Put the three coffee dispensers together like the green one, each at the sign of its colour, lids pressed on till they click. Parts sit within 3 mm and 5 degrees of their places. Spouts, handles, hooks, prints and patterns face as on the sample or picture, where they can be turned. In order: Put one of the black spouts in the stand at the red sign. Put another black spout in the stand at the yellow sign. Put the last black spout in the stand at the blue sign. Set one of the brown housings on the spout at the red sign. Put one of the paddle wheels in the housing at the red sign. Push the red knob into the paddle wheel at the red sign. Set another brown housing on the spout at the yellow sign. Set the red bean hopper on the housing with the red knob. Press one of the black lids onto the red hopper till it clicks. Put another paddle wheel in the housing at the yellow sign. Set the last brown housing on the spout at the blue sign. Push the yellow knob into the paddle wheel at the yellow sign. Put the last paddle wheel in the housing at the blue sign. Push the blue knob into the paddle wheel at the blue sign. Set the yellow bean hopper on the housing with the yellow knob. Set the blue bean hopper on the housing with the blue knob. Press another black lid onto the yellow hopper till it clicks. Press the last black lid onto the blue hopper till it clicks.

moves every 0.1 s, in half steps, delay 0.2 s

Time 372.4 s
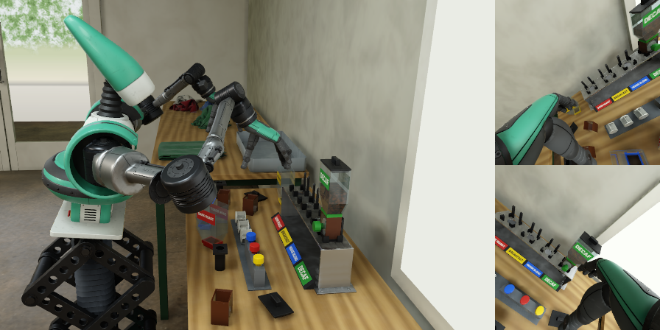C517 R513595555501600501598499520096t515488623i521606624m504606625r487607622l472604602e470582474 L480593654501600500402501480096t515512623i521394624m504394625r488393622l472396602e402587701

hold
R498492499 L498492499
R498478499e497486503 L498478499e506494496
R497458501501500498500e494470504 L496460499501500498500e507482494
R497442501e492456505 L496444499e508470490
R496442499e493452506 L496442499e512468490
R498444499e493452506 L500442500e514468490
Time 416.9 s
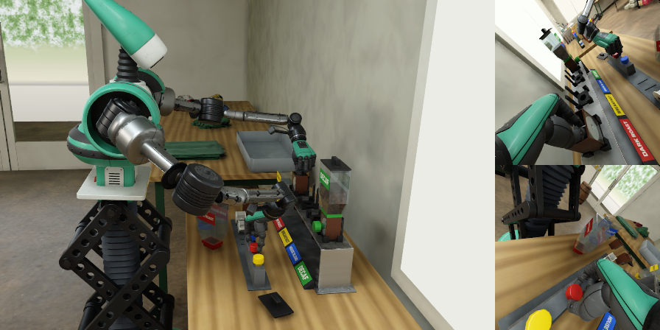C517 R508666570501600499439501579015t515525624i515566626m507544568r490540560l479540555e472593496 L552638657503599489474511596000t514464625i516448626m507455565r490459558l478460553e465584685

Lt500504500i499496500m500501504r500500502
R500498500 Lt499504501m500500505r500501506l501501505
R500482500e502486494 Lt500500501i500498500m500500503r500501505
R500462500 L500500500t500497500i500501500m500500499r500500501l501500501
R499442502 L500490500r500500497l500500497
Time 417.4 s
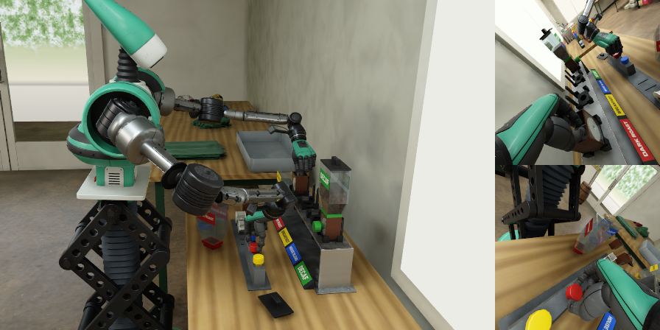C517 R508666570501600499439501579015t515525624i515567626m507544565r490542559l479541553e472593496 L552638657504599489474511596000t516463623i516444624m507457573r490460564l479460557e465584685

R499430502 L500478500t500497499i500502500m500500497l500500497
R499422502502500494500 L500466500t499504501i499497501m500500502r500500502l500500502
R498416506502500488500 L497466501t499508501i499493501r500500502l500500502
R496408518502500477500 L490468503502498501500t500513501i499488501r500500502
R494400532503500469500e496458477 L481472506502492501500t500516501i499485501m499500501r500500502l500500501
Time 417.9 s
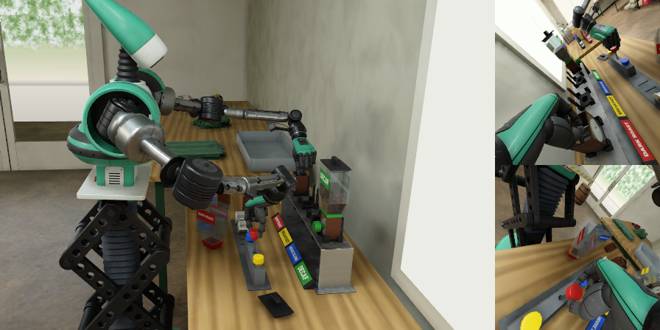C517 R508651570503600500439502579015t515525624i515567626m507544565r490542559l479541553e471586491 L552633657503599489474511596000t515462623i516444625m507457572r490460564l479461557e465582686

R494402551505500463500e502460488 L462476516503484499500t500517500i499483500e448496570
R494410568507500460500 L441482527504478500500t500518500i500482500m500500501e420494588
R494422585507500460500 L418484537504470500500t500514500i500487500l501500501e397488598
R494436596507498460500 L403488543504466500500i500492500
R497452606507498460500 L395490546505462498500
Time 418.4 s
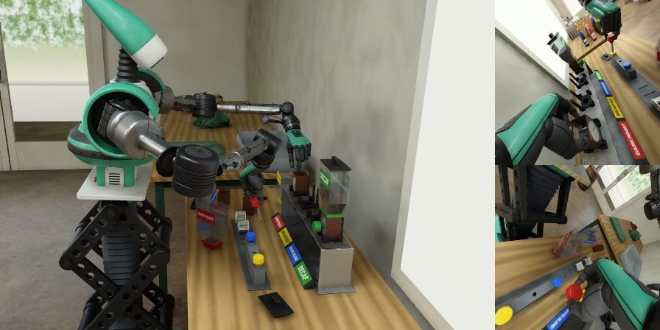C517 R509627582532595503442517580015t515525624i515567626m507544565r490542559l479541553e473578490 L543627661505600493463508593032t515486624i515420625m506457574r490460566l478461559e450580703

R497464610507500460500 L395494546507462498500
R499474611505500457500 L394500548507462498500
R500482613505500457500 L396506551506462500500
R501494616507500458500 L397514553506462500500
R503502617507500460500e534508603 L401522555506462500500
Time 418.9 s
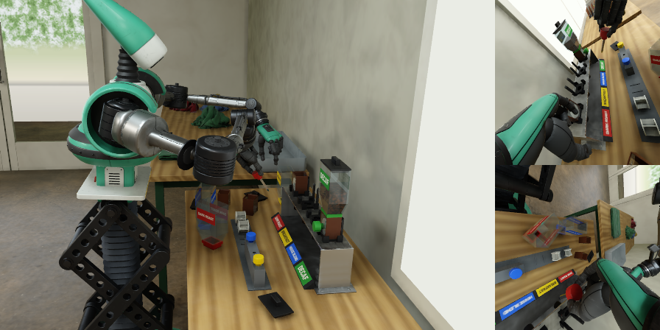C517 R509616609563577507451532581015t515525624i515567626m507544565r490542559l479541553e485577508 L518626673508600501435505576041t515492624i515415625m506457575r490460566l479461560e418572719

R506514615507500458500t501508499r499501499l500500499 L404532556507462498500
R510520615505500457500 L407540555507462498500
R512534611505498457500 L414552553508460501500
R515542608505498457500 L422564550508460501500e438468488
R519560599507500458500 L434578544507462498500
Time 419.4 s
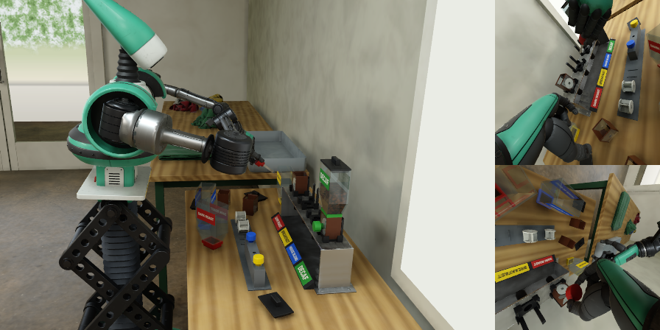C517 R512617638586551510465543583016t515525625i515566626m507544565r490542558l478541553e490582535 L494634687508599509414502550041t515492624i515415625m506457575r490460566l479461560e392559719

R525572588507500460500 L446588535507462498500
R528586562504498461500 L462590522506466500500
R533592532503498463500e470552540 L480582514507470498500
R535590498504500465500e475550510 L493562506505478498500
R533580474505500470500e479544492 L497542501505484498500
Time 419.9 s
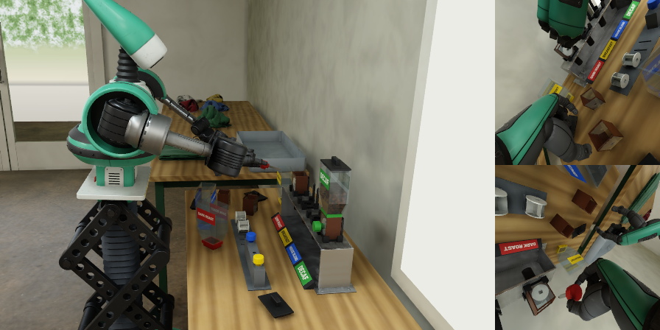C517 R518631659598518512480549585016t515525625i515566626m507544565r490542558l478541553e484594554 L480654697504599516402500521041t515492624i515415625m506457575r490460566l479461560e389560719

R527562463501500479500 L500520500
R519538467500498487500 L500506500
R510518480 L500500500500500500500
hold
hold
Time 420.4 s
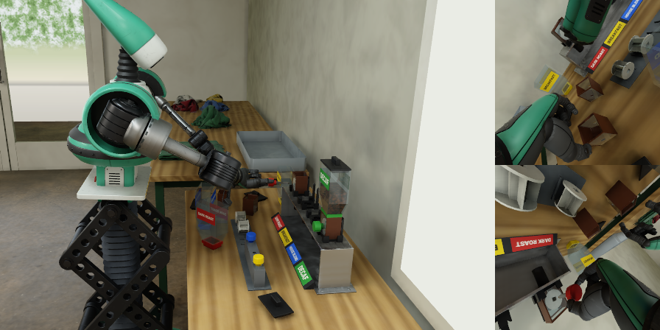C517 R524646654599499512490550586016t515525625i515566626m507544565r490542558l478541553e481600551 L479662697503598519401501512041t515492624i515415625m506457575r490460566l479461560e392563720

hold
hold
hold
R501500498
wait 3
R500500500504500500500
R502500501511500500500
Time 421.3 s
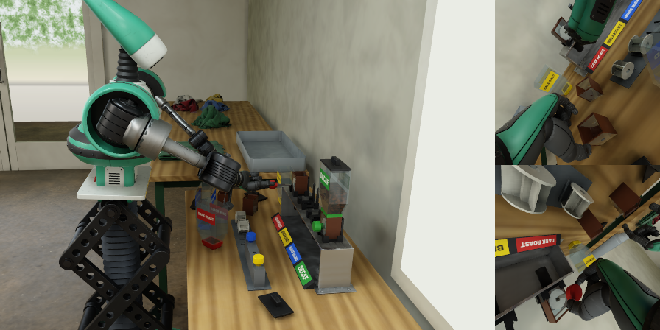C517 R524646654599499513490550586016t515525625i515566626m507544565r490542558l478541553e481601550 L479662697503598519401501512041t515492624i515415625m506457575r490460566l479461560e392563720

R504500501515500499500
R506500502516500497500
R504500500514500497500
R504500500513500499500
R504498500515500499500
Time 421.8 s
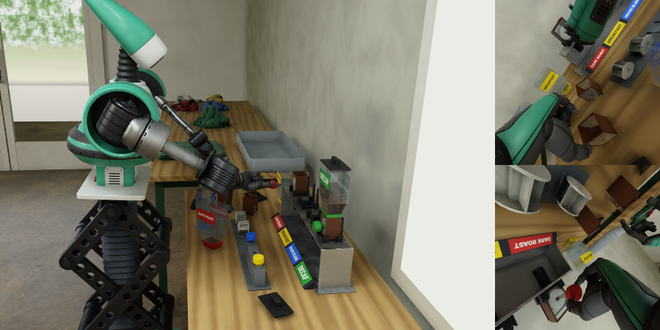C517 R525647654599496512490541591016t515525625i515566626m507544565r490542558l478541553e480604549 L479662697503598519401501512041t515492624i515415625m506457575r490460566l479461560e392563720

R506500502513500499500
R512500502510500497500
R518498503
R521498501
R521498501
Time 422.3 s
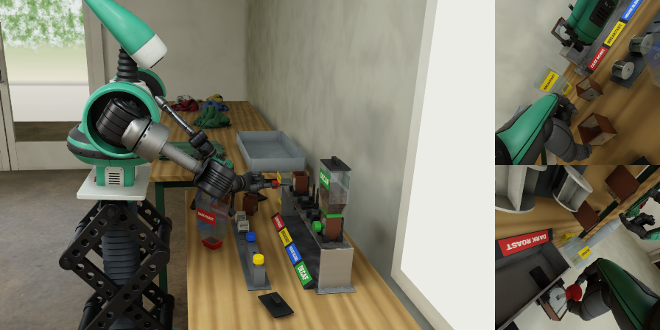C517 R528646654599494512491532594016t515525625i515566626m507544565r490542558l478541553e478606549 L479662697503598519401501512041t515492624i515415625m506457575r490460566l479461560e392563720

hold
hold
R500500500
hold
hold
R510500502t501520494i503481494m500500501r500499501l500500501
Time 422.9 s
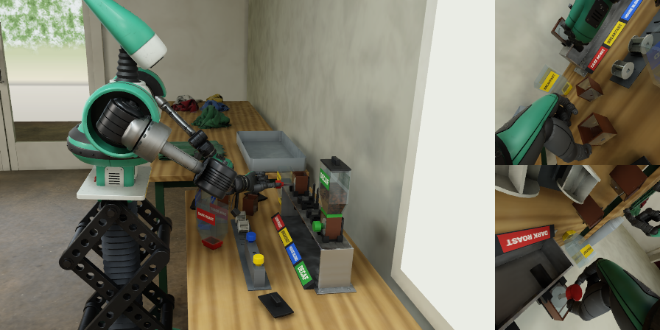C517 R530646654599494512491532594016t515525625i515566626m507544565r490542558l478541553e478605550 L479662697503598519401501512041t515492624i515415625m506457575r490460566l479461560e392563720

R519498501t503535487i506467486
R527498502t506547477i510456475m500501500r500500499l501500500
R534498500i510455474m500501499r500501498l500501499
R540498500t506545477m500501498l500501498
R543498499t506544478r500501498e507486509
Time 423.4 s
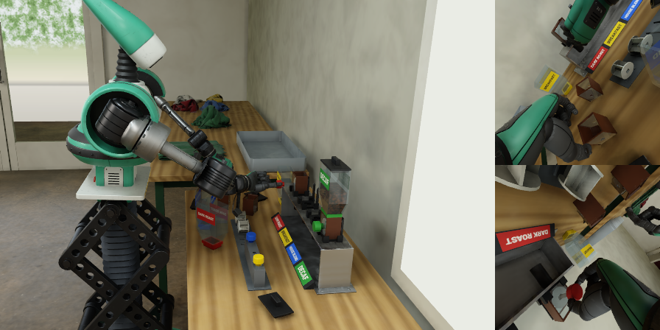C517 R533646655599494512490532594013t515528624i515567625m507545565r490542558l478541553e478605551 L479662697503598519401501512041t515492624i515415625m506457575r490460566l479461560e392563720

R543498499t506542478i510453473
R540498500
R539500500
R536498501t505540480m500500499
R528498500
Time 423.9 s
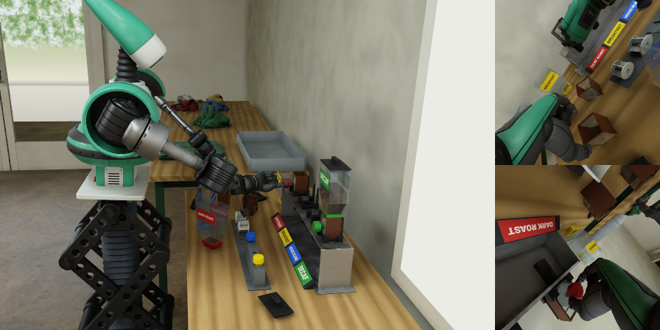C517 R540646655599494512490532594012t515530623i515569625m507545564r490543556l478542551e479603553 L479662697503598519401501512041t515492624i515415625m506457575r490460566l479461560e392563720

hold
Rt506541478i510453475
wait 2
R506498500t505535484i508458481l500500499 L504514501500498500500
R497500501498502499500t504528489i507464487r500501499 L504526501t500497500i500503500
R495500502487502500500t502522493i505470491 L504534500t500495500i500505500
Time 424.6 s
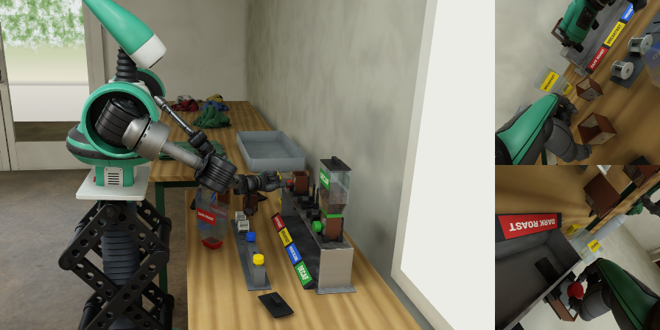C517 R541646655599494512490532594012t515530623i514569625m507545563r490543556l478542551e479603553 L479663697503598519401501511041t515492624i515415625m506457575r490460566l479461560e392564720

R496500500477500498500t501518494i504474492 L503534499t500495500
R498498499472500496500t501518495i503479494 L501530498t500496500i500505500
R498498499472500496500t501513496i502485496 L498524499t500497500i500505500
R500498500482500497500t501505499i501495499 L498514499t500497500i500505500
Rt501500500i500501500 Lt500497500i500505500
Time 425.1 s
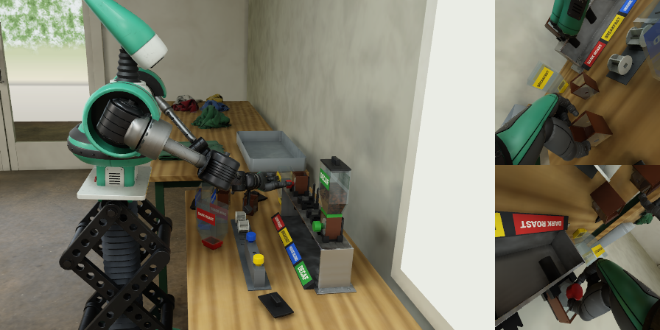C517 R540646656599494513492548587014t515527624i515567626m507545563r490544555l478542550e481600555 L480670697503598519401501511031t515486624i515422625m506457575r490460566l479461560e397567720

Rt500499500i500501500 L500500500t500496500i500505500
Rt500499500i500502500 Lt500496500i500505500
Rt499498500i500502500 Lt500497499i500503499m500500499
Rt499494500i500505500m500500502r500499501l500499501 Lt501493499i501507499m500500497r500500498l500500498
Rt500492500i501507500m500499506r500496503l500499503 Lt501489498i501511498r500500497
Rt500495500i500504500m500498507r500499505l501498506 Lm500500497l500500497
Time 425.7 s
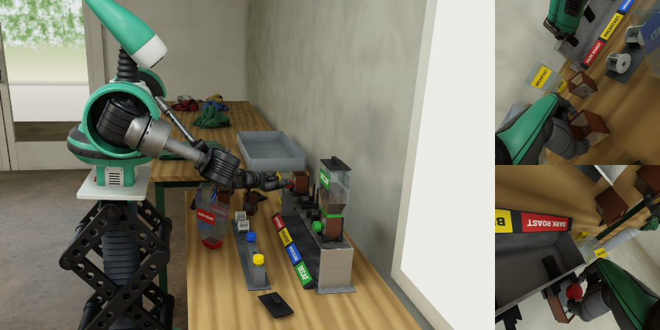C517 R540646656599494513492551586019t515524624i514571626m507545563r490544555l478542550e481599555 L479671697503598519401501511027t515484624i515426625m507457574r490460566l479461560e397567720

Rm499499507r500497505l501500504 Lt500488498i501511498m500500497r500500497
Rm499500506r500499506l501500502 Lm500500497r500500497l501499498
Rl500500502 Lm500500497r500500497l501499498
Rr500501503 Lt501489499m500500497r500500497l500499498
Ri500499499r500500502
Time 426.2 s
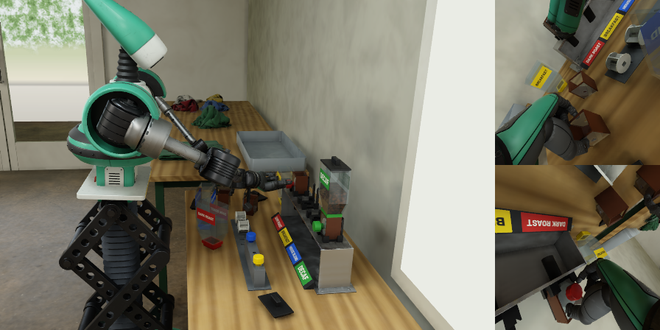C517 R540646656599494513492551586027t515518624i515576626m506543573r490540563l478540555e481599555 L479671697503598519401501511026t515483624i515427625m507456569r490460562l479460556e397567720

Rr500500502l500500502 Lm500500497r500499497l500500498
hold
Rl501500501 Lm500500497r500499498l500499498
Rl501499501
R496500499 Lm500499498r499499499l500499498
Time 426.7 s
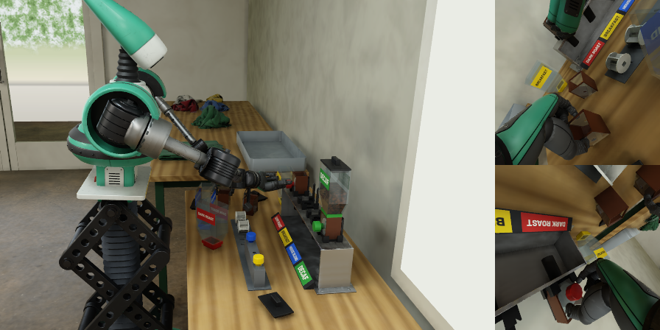C517 R540646656599494513492551586027t515518624i515575625m506544574r490540566l478540559e481599555 L479671697503598519401501511026t515483624i515427625m507456564r490459557l478459552e397567720

R482500497
R465500496499500502500t500497500i500504500
R455498494504504508500t500492500i500509500 Lm500499500r500499499
R455496496507510515500t500486500i500514500
R451492501512516524500t500487500i500512500
R449484506515518529500
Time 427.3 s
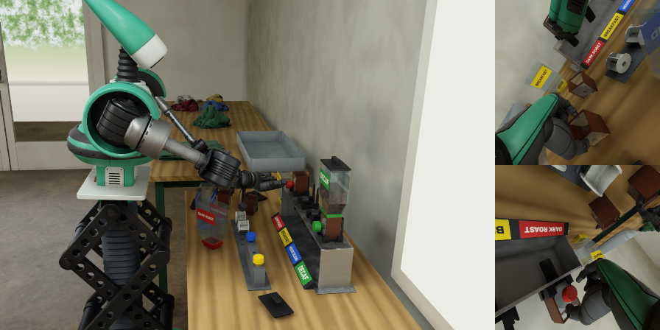C517 R534646655599497512491549586034t515513624i515581625m506544574r490540566l479539559e481600553 L479671697503598519401501511027t515483624i515427625m507455562r490458556l478458551e397567720

R455472507518518532500
R466456504518518532500
R472450494518518532500
R475448482516518532500
R474454471516520532500
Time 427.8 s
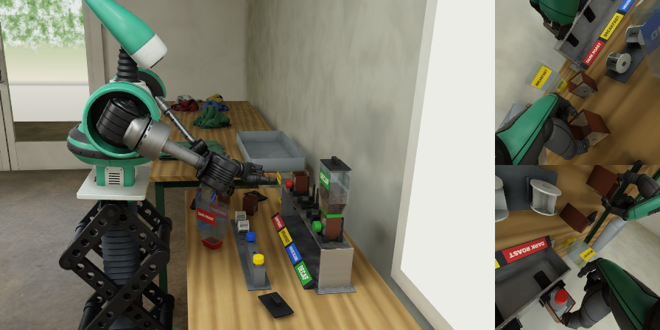C517 R523641655597522498494535593050t515502624i515591625m506544574r490540566l479539559e481601552 L479671697503598519401501511027t515483624i515427625m507455563r490457556l478458551e397567720

R473458469518520532500
R470466465518520532500
R468468465516520532500
R467472462516520532500
R465474463518520532500
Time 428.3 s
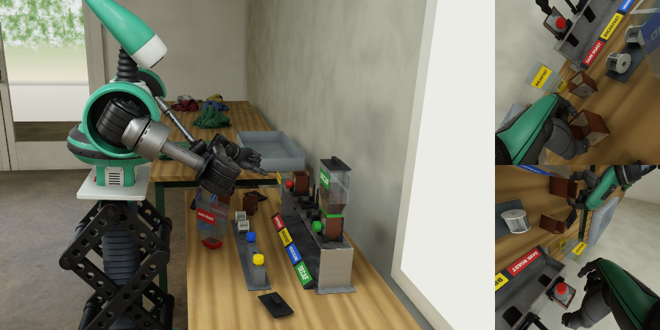C517 R516632648586549489501520598050t515502624i515591625m506544574r490540566l479539559e481602546 L479671697503598519401501511027t515483624i515427625m507455563r490457556l478458551e397567720

R465478461518520532500
R463478463516518532500
R463480461516518532500
R463484463516520532500e491514473
R463486461518520532500
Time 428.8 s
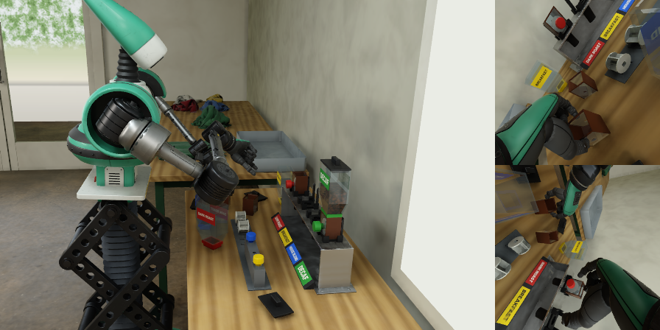C517 R506627638567573486514507599050t515502624i515591625m506544574r490540566l479539559e479607539 L479671697503598519401501511027t515483624i515427625m507455563r490457556l478458551e397567720

R463488461518520532500
R462490460516518532500
R462494460516518532500
R462496460515518533500
R462500460515520533500
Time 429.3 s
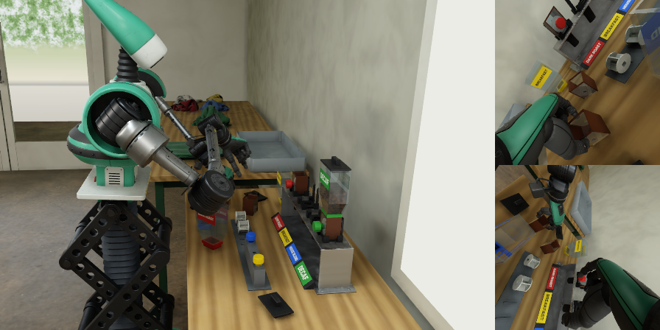C517 R496624628542590490529497596050t515502624i515591625m506544574r490540566l479539559e474612531 L479671697503598519401501511027t515483624i515427625m507455563r490457556l478458551e397567720

R462502460516520532500
R462506460518518532500
R463510461518518532500
R463514461517518534500
R465520463515520533500
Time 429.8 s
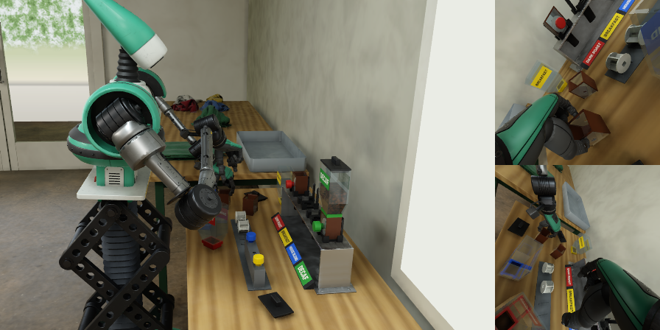C517 R485625619515599500545494589050t515502624i515591625m506544574r490540566l479539559e465618521 L479671697503598519401501511027t515483624i515427625m507455563r490457556l478458551e397567720

R467526464516518532500 Lt500489498
R471536468516518532500
R476542472516518532500
R484544479515518529500
R490540488514514525500
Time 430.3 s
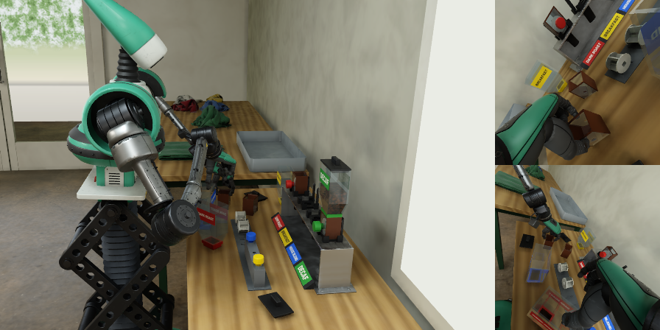C517 R476632611488598514561496579050t515502624i515591625m506544574r490540566l479539559e451623508 L479671697503598519401501511027t515483624i515427625m507455563r490457556l478458551e397567720

R496534492510510519500
R500524496506508513500
R501512498504504508500
hold
R500500500500500500500
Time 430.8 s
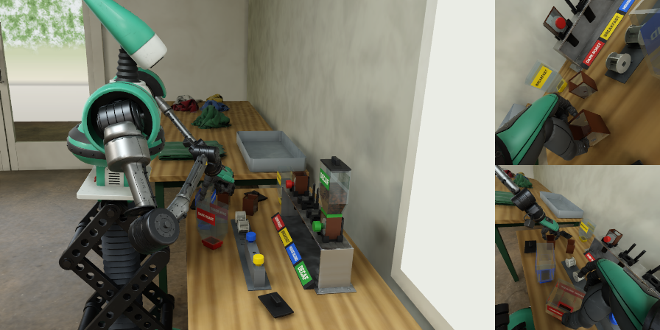C517 R473641608474593525569500573050t515502624i515591625m506544574r490540566l479539559e444623502 L479671697503598519401501511027t515483624i515427625m507455563r490457556l478458551e397567720

hold
hold
L501482498
L505466493
L513448477
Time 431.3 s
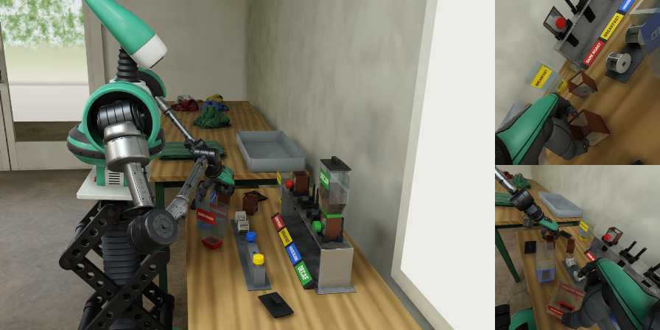C517 R473641608473593525569501573050t515502624i515591625m506544574r490540566l479539559e443623502 L479671697503598519401501511027t515483624i515427625m507455563r490457556l478458551e397567720

L524440460
L539432442499498502500
L550430429499496502500
L559432422500494500500
L564436421500492500500
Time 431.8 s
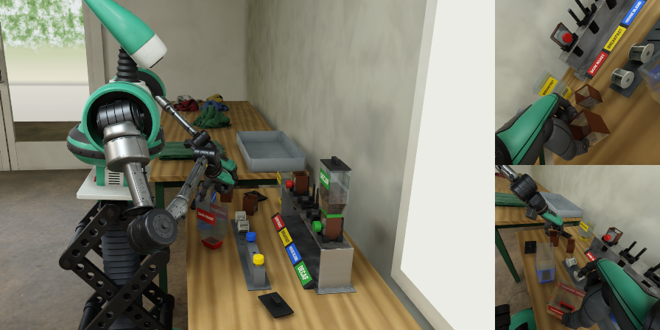C517 R473641608473593525569500573050t515502624i515591625m506544574r490540566l479539559e443623502 L485657688502598519400501510027t514483624i515427625m507455563r490457556l478458551e398566720

L568442421500492500500
L572446422500492500500e600526488
L574452423500492500500e610522479
L578454422500492500500e613518472
L580458423501492498500e613518461
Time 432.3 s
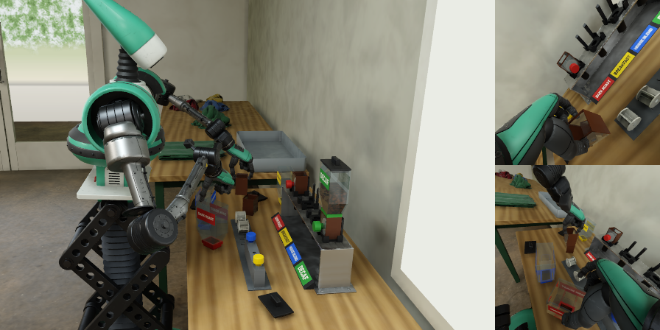C517 R473641608473593525569500573050t515502624i515591625m506544574r490540566l479539559e443623502 L501643669501598519400500503027t514483624i515427625m507455563r490457556l478458551e420573719

L582460424501492498500e610512451
L584466425500492500500
L584468423500494500500
L588472426501494498500
L589474427501492498500
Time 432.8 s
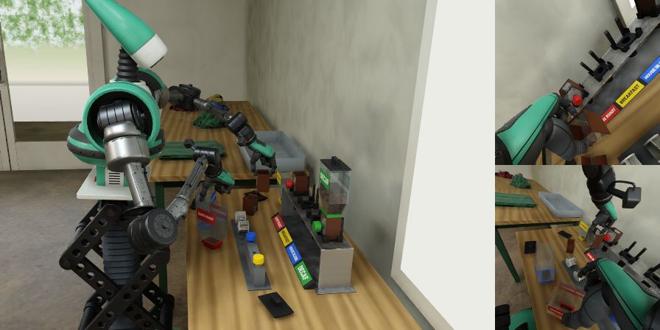C517 R473641608473593525569500573050t515502624i515591625m506544574r490540566l479539559e443623502 L521633650499598519400500496027t514483624i515427625m507455563r490457556l478458551e447576706

L592480430501492498500e583496416
L592484432499492497500
L586490442499494497500
L575494453498494499500
L560500471501496498500
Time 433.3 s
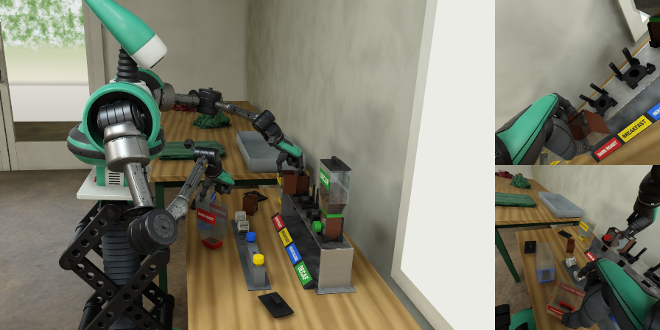C517 R473641608473593525569501573050t515502624i515591625m506544574r490540566l479539559e444624502 L544628632498598519401500490027t515483624i515427625m507455563r490457556l478458551e467576685

L542504486
L522506498501498498500
hold
L500500500
hold
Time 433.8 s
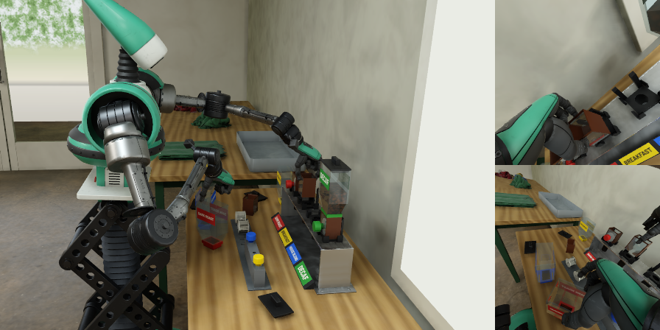C517 R473641608473593525569500573050t515502624i515591625m506544574r490540566l479539559e444624502 L555628627497598519401500487027t514483624i515427625m507455563r490457556l478458551e472577676

hold
L504508501499500497500
L506518500497500497500
L506528500497500497500
L503532499t500492499i501509499
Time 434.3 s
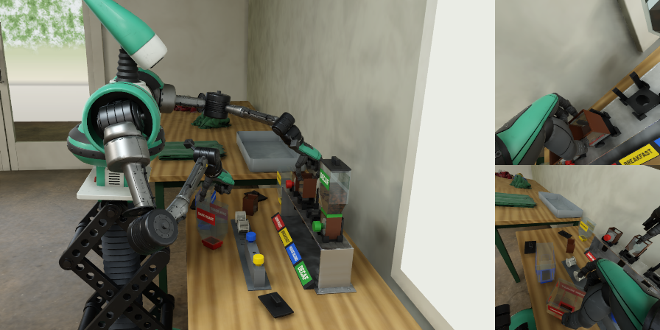C517 R473641608473593525569500573050t515502624i515591625m506544574r490540566l479539559e444624502 L555629626498598518401501486027t515483624i515427625m507455563r490457556l478458551e471578676

L500530500t500497500i500503500
L498522499t500501500i500499500
L500510500t500501500i500499500
Lt500502500i500498500
R500512500 L500500500t500502500i500498500
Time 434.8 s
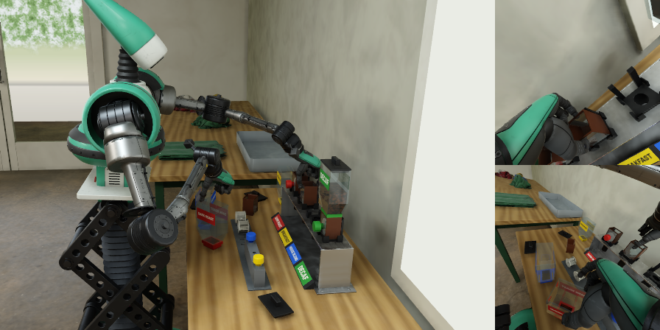C517 R473641608473593525569501573050t515502624i515591625m506544574r490540566l479539559e444624502 L556636626499599517401502487029t514484624i515425626m507455563r490457556l478458551e471581675

R502524501t500502500i500496500 L500498500t500505500i500494500m500501502r500501501l500501501e499492504
R502534501t500505500i500494500 L500484500i500494500m500501505r500503503
R500534500i500494500 L499466502t500495500i500505500m500502511r500502510l501503509
R498532499t500504500i500494500 L492458505t501488500i501512500
R500526500t500504500i500494500 L484460513t501487500i501512500
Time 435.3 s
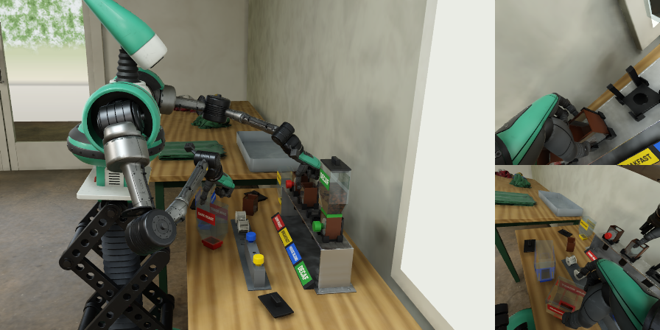C517 R474646608473593525569501573045t515505624i515586625m506544574r490540566l479539559e442624502 L556634626500599517401502486036t514489624i515419626m507456566r490460558l478459552e471579676

R500514500t500504500i500494500 L470466529497496501500t500490500i500506500
R500506500t500504500i500495500 L456472550496492500500t500497500i500504500
Rt500499500i500499500 L444480571496488499500t500497500e453490579
Rt500503500i500496500r500500499 L436490585496486499500t500498499i500506499e443490583
Rt501508500i501492500m500500497r500500497l500501498 L435500593496486499500t500499500i500501500
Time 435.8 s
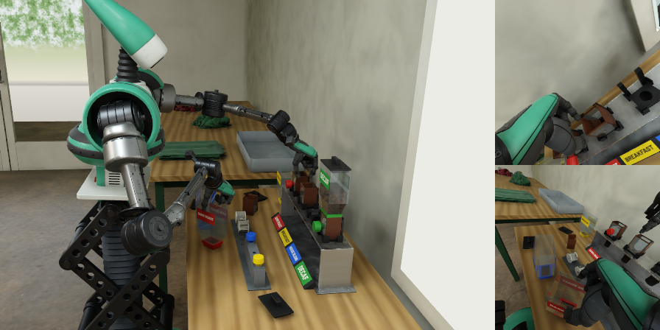C517 R474650608473593525569500573038t515509624i515580625m506544574r490540566l479539559e440624501 L549626633499599515401502483015t515475624i515432626m507457574r490460566l479461560e465576688

R500496500t501511499i501489499l501500497 L438510598494486500500t500499500
R504484501i501490499m500500497r500500497l501500497 L443520600496486500500
R509464505500502500500t500512499i501488498m500500497r500500497l501501498 L449526603496486500500
R524444515503506499500m500500497r500500497l500500498 L453532602496486500500
R540430524503510499500m501500497r500500497l500500498 L456538601494486500500e422494548
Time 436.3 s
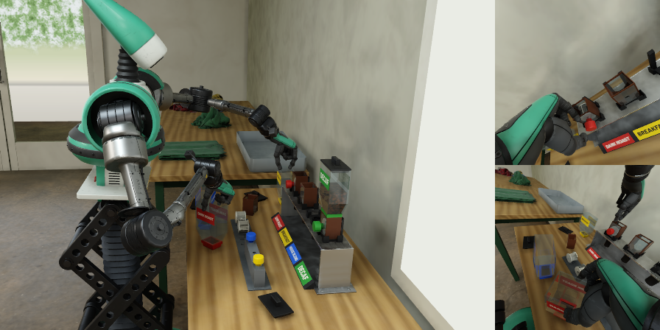C517 R474648608473593525569501573036t515510624i515578625m506544571r490540563l479539556e442624502 L534628657500599511404503472012t515473624i516434626m507457574r490460566l479461560e447576706

R556422532503516497500i501489499m501500497r500500497l500500498 L458544600494486498500e428492539
R567416538505520498500 L463546599496486499500
R573418540507522498500m500500497r500501498l500501498 L465550598496486499500
R576418543507522498500 L468552597496486499500
R578422544505522498500 L470558598494486498500
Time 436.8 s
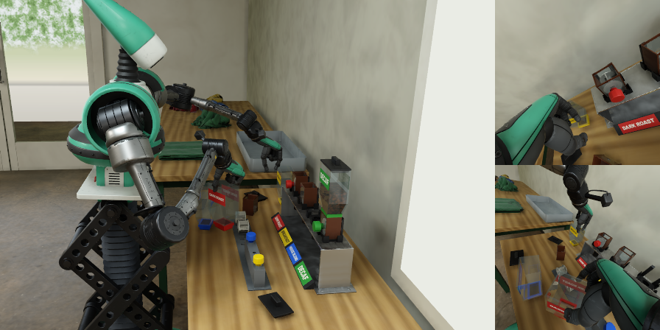C517 R487630616478592531577497564036t514510624i515578625m507544566r490540559l479540553e454625515 L524638682500600507408502460012t515473624i516434626m507457574r490460566l479461560e429575716

R579424547506524496500t502512499m500501498r499501499l500501499 L472560596494486498500
R581428547508524496500 L475564595494486498500
R582432550508524496500e560456557 L476566592496486499500
R584438551507522498500r500501499e574432536 L480568588496486499500
R585442551505522498500e580414521 L484570584496488499500
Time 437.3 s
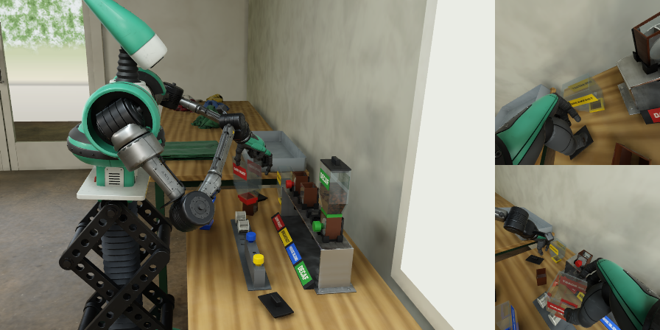C517 R507612628486591540588493547036t515510624i515578625m507545563r490541557l478541552e468618533 L517653705501600502414502449012t515473624i516434626m507457574r490460566l479461560e419575719

R587446552507524498500e572406518 L486568572498492499500
R589448553508524496500e556412532 L489562558
R591454553508524496500t500511499r500501499e537432550 L494546538
R590460555506524496500e522448566 L495536524
R585474553506522496500e512458566 L499518508
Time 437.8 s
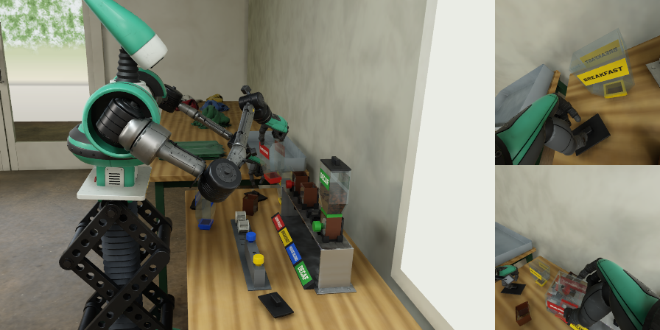C517 R529598641496588546595490528036t515510624i515578625m507545563r490542556l478542551e484597542 L514670724501600500418501443012t515473624i516434626m507457574r490460566l479461560e420579718

R574486547506518496500
R554502533505514498500 L500498500
R532512518503510497500e502486518
R515514506e502494501
R506506500e501498496
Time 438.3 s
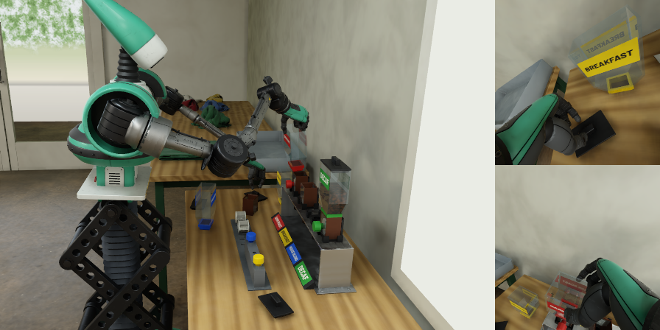C517 R547594653504587550598488513036t515510624i515578625m507545563r490543556l478542551e486589554 L514673726501600500418501443012t515473624i516434626m507457574r490460566l479461560e420580717

Re501500498
hold
hold
R501508503502500501500 L498508499
R503518503 L499518497t500498500i500504500
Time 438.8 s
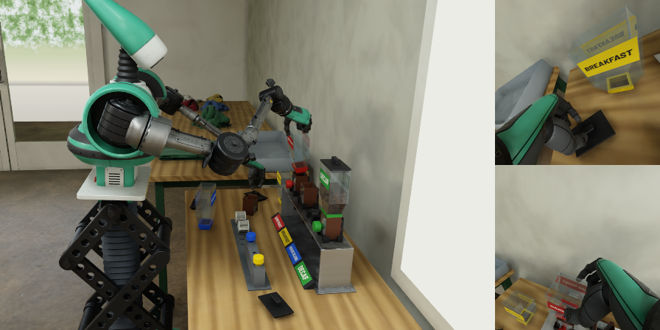C517 R548595653506586550598486512036t514510624i515578625m507545563r490543556l478542551e486589554 L514673726501600500418501443012t515473624i516434626m507457574r490460566l479461560e420580717

R503516497 L497528497t500495500i500506500
R500506487500502500500 L499528497i500507500
R499500487 L498524499t500496500i501507500
R495500492 L500518500t500496500i501507500
R497504501499500502500 L500510500t500499500i501503499
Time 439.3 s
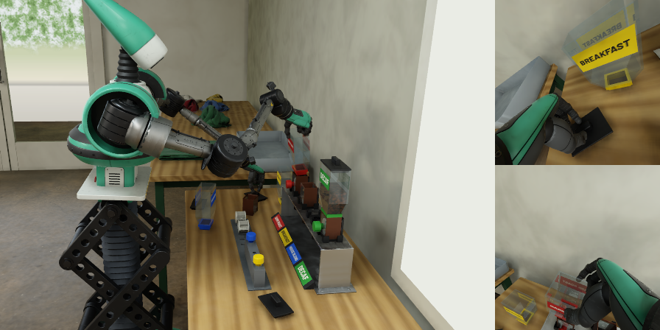C517 R548598652506586551599487511036t514510624i515578625m507545563r490543556l478542551e486591553 L513679725501600500418501443005t515468624i516440626m507457574r490460566l479461560e422583716

R504510506497500503500 Lt500495498i500506497r500500499l500499499
R512510513493498508500 Lt501491497i501510496m500500497r500500497l500500498
R518506515491500512500e507460528 Lt501489497i502511496l501500497
R521502518490500515500e508442535 Lm500500497r500500497l501499497
R523502517488500515500e504438540 Lm500500497r500500497l501499497
